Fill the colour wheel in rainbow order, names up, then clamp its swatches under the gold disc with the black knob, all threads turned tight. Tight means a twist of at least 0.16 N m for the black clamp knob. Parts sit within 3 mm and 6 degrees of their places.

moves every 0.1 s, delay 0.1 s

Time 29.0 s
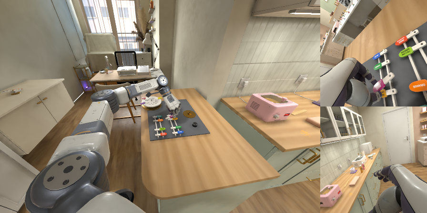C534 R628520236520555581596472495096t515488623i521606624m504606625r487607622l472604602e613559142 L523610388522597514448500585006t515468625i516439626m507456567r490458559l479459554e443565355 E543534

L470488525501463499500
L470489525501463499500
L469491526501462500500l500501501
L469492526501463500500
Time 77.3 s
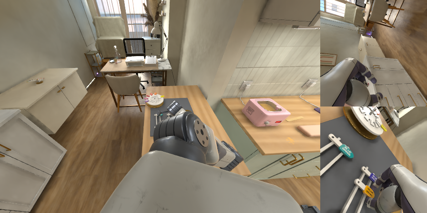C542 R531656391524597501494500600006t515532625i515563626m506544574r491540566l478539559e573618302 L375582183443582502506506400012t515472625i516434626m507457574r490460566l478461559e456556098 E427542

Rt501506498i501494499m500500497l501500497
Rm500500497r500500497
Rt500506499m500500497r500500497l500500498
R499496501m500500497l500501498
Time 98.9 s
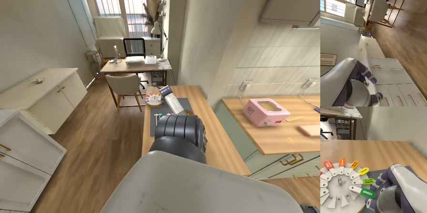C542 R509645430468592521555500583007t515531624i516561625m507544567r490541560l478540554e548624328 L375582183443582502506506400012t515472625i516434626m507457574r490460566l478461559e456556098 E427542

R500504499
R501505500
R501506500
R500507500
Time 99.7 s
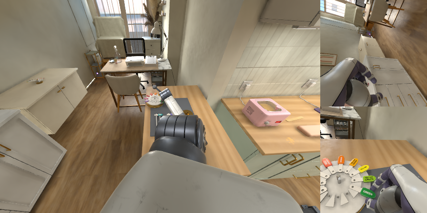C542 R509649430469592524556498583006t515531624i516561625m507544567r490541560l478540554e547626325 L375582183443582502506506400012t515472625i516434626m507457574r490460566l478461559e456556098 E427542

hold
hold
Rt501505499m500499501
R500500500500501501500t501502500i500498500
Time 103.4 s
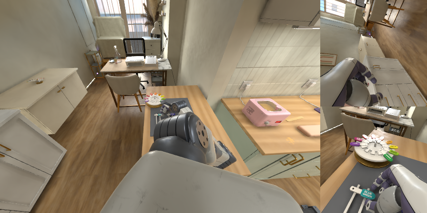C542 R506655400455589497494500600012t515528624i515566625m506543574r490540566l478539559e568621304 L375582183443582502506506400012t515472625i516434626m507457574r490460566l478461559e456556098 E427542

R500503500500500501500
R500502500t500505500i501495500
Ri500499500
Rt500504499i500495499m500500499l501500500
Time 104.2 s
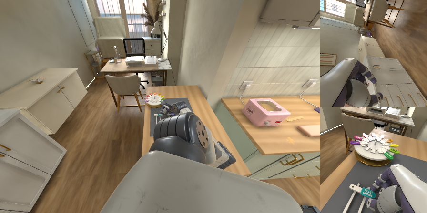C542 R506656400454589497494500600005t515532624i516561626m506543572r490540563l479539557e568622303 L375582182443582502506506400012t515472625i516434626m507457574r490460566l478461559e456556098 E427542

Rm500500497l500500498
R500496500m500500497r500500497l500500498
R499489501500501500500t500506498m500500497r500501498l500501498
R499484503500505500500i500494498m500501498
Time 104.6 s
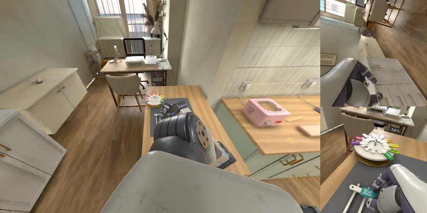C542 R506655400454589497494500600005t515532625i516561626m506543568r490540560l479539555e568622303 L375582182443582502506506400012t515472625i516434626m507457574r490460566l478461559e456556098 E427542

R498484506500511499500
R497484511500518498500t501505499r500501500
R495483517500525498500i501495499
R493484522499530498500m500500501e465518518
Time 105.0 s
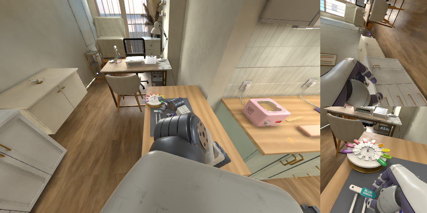C542 R505648403456589506512500599006t515532624i515561625m507544567r490541560l479540554e564624305 L375581183443582502506506400012t515472625i516434626m507457574r490460566l478461559e456556098 E427542

R492485524499534498500l500500501e458516525
R492488526499536497500t500505499
R492490526499537497500
R493495524498535497500
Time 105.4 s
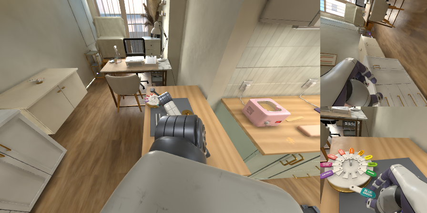C542 R503643414465591524556500583006t515532625i516562626m507544567r490541560l478540555e548631314 L375582182443582502506506400012t515472625i516434626m507457574r490460566l478461559e456556098 E427542

R493499521498532498500e455499531
R494503516498527498500e464497525
R496506510499522499500e472497517
R498507505499514499500
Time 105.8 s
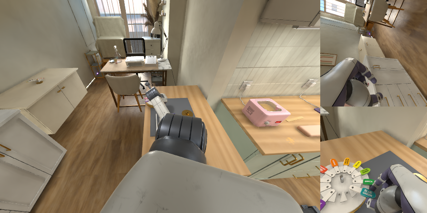C542 R501643422479592533585500552006t515532625i516562626m507544567r490542560l478540555e530631325 L375582182443582502506506400012t515472625i516434626m507457574r490460566l478461559e456556098 E427542

hold
hold
R500500500500500500500
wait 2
R500501500498501499500
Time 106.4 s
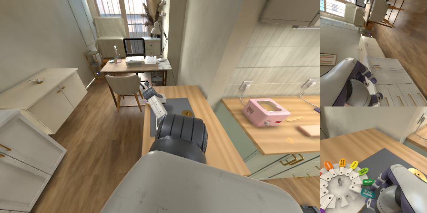C542 R501644423483592534590500544006t515532625i516562626m507544567r490542560l478540555e525631328 L375582183443582502506506400012t515472625i516434626m507457574r490460566l478461559e456556098 E427542

R500502500497502499500
R500504500
R500506500499501499500
R500506500
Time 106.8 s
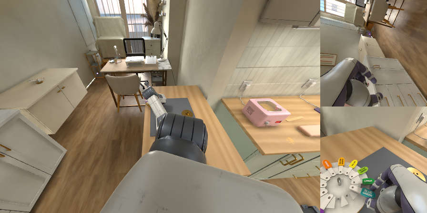C542 R501645423484593532590500543006t515532625i516562626m507544567r490542560l478540555e524631329 L375582182443582502506506400012t515472625i516434626m507457574r490460566l478461559e456556098 E427542

R500506500
R500506500
R500505500
R500503500
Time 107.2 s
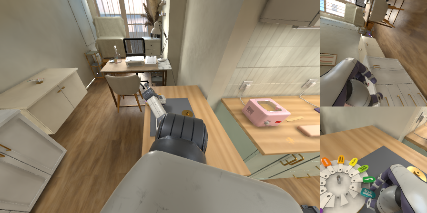C542 R501648423485594532591500542006t515532625i516562626m507544567r490542560l478540555e524631328 L375582182443582502506506400012t515472625i516434626m507457574r490460566l478461559e456556098 E427542

hold
hold
Rt501504499r500500501
R500501500501500501500t500502500i500498500r500500501
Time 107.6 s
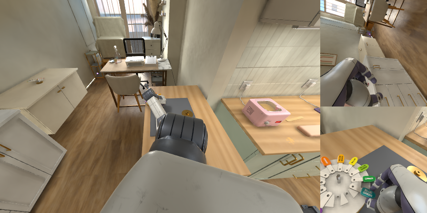C542 R501648423485594532591500542006t515532625i516561626m507544567r490542560l478540555e524631328 L375582183443582502506506400012t515472625i516434626m507457574r490460566l478461559e456556098 E427542

Rt500499500i500501500r500500499
Rt500497500i500503500r500500499
Rt500495500i500505500
Rt500496500
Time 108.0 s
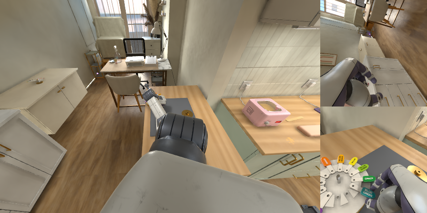C542 R501648423485593533591500542008t515530625i516563626m507544567r490541560l478540555e524631327 L375582183443582502506506400012t515472625i516434626m507457574r490460566l478461559e456556098 E427542

Rt500498500
hold
R500495500
R500487500m500500502r500500502l500500501
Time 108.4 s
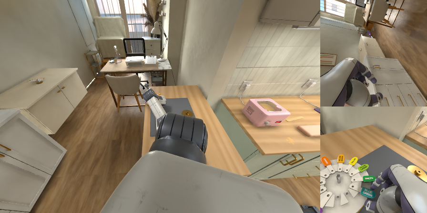C542 R501649423485593533591500542014t515527625i516567626m507544567r490541560l478540555e524632327 L375582183443582502506506400012t515472625i516434626m507457574r490460566l478461559e456556098 E427542

R503482495500497500500m500499503l500500502
R508483486500492500500t500501500i499499500m500498504r499500503
R516488473501485500500i499499499m500499504l500500502
R523492461501479501500m500500502r500500502e546508460
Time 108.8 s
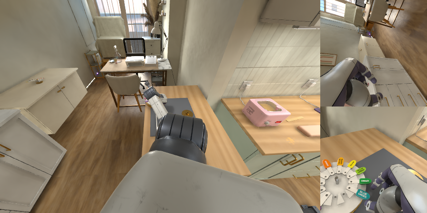C542 R503642419482593532587500549013t515527625i515567626m507543571r490541562l478540557e527631327 L375582182443582502506506400012t515472625i516434626m507457574r490460566l478461559e456556098 E427542

R529495451501474502500m500501502r500500502l500500502e557505446
R532498444502471502500r500500502e562499433
R534501440502470502500m499501502e562490423
R534504438501469502500r500499501l501499501e561477418
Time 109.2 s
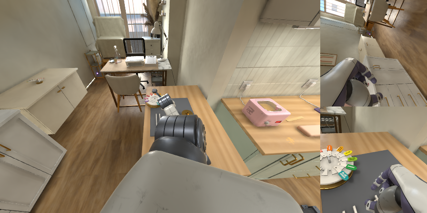C542 R514641399470592525564500577012t515528625i515566625m507543573r490541565l478540559e547633306 L375582182443582502506506400012t515472625i516434626m507457574r490460566l478461559e456556098 E427542

R532505443501470503500r500499501
R529507449501473503500e551456431
R526508455500475503500e554439446
R522511460500476503500e557423463
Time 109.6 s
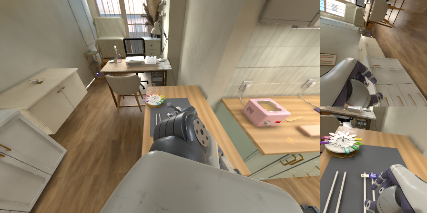C542 R525642376460591512529500596012t515528625i515567625m506544574r490540566l479539560e570621275 L375582183443582502506507400012t515472625i516434626m507457574r490460566l478461559e456556098 E427542

R521513465500477503500e549421478
R516515475499480502500e527451488
R511514484499484502500e509479494
R504510493
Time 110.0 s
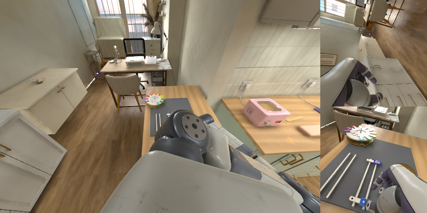C542 R533647363456590499499500600012t515528625i515567625m506544574r490540566l479539560e588594264 L375582183443582502506507400012t515472625i516434626m507457574r490460566l478461559e455556098 E427542

R501505498500497501500
hold
hold
R500501500
R500503500
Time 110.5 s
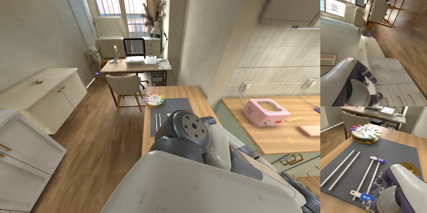C542 R533649361455589497494500600012t515528625i515567625m506544574r490540566l479539560e588593263 L375582183443582502506506400012t515472625i516434626m507457574r490460566l478461559e456556098 E427542

R500506500
R500509500e501500502
R500511500e502499503
R500511500e502499504
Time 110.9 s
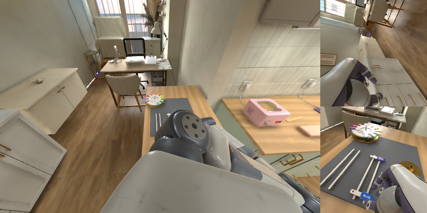C542 R534651361455589497494500600012t515528625i515567625m506544574r490540566l479539560e588594263 L375582182443582502506506400012t515472625i516434626m507457574r490460566l478461559e456556098 E427542

R500511500e501500503
R500509500
R500507500t500506500i500496500
hold
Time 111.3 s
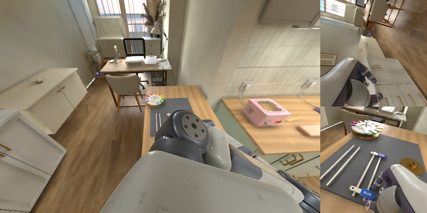C542 R534655361455589497494500600012t515528625i515567625m506544574r490540566l479539560e589594264 L375582182443582502506506400012t515472625i516434626m507457574r490460566l478461559e456556098 E427542

R500502500t500506500i500495500
Rt500506499i501495500
Rt500503499i500497499
Rt501506498i501494498m500500497r500500498l500500498
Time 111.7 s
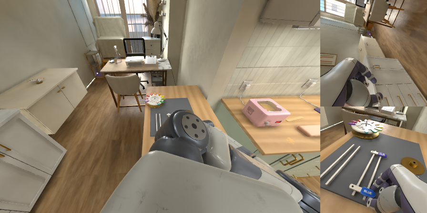C542 R534656361455589497494500600006t515533625i515563626m506544574r490540566l479539560e588594265 L375582183443582502506506400012t515472625i516434626m507457574r490460566l478461559e456556098 E427542

Rt501506498r500500497
Rt501508498i501493498l501500497
Rm500500497r500500497
Rm500500497r500500497l501501498
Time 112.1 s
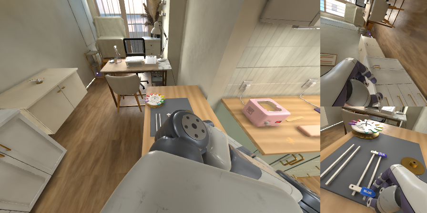C542 R534656361455589497494500600005t515533624i515562625m506544572r490540563l479539557e588594265 L375582183443582502506506400012t515472625i516434626m507457574r490460566l478461559e456556098 E427542

R499496501m500500497l500500498
R498489502t500507498m500500497r500501498l500500498
R495485506500504500500i501494499m500500497l500501498
R491485511500510500500t500506499e493514502
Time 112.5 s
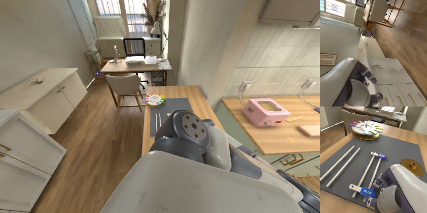C542 R533654362455589497494500600005t515534625i515562625m506544568r490541560l479539555e589594265 L375582182443582502506506400012t515472625i516434626m507457574r490460566l478461559e456556098 E427542

R484486519499518499500i501495499e486529508
R476485529499525498500m500500501e472550518
R469485539500531498500l500500501e455569531
R464486546500536498500e440575549
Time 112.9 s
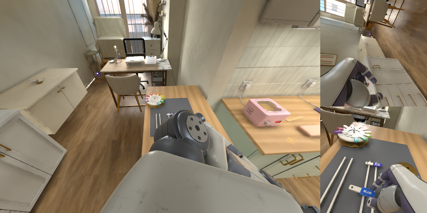C542 R526648371457590508521501598005t515534625i516563626m506544567r490541559l479541554e583605268 L375582183443582502506507400012t515472625i516434626m507457574r490460566l478461559e455556098 E427542

R462488549499537498500t501505498
R461489550499538498500r500500501
R461491549499538498500
R460493549499538498500e420519577
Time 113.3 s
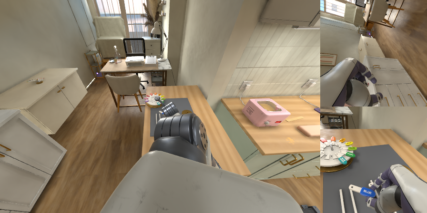C542 R512643391468591527567501574005t515534624i516563626m506544567r490541560l478541554e557631291 L375582182443582502506506400012t515472625i516434626m507457574r490460566l478461559e456556098 E427542

R461495547498537498500e423504573
R462497546498537498500e424493566
R467499541498535499500e423486552
R473502534498531499500e424483535
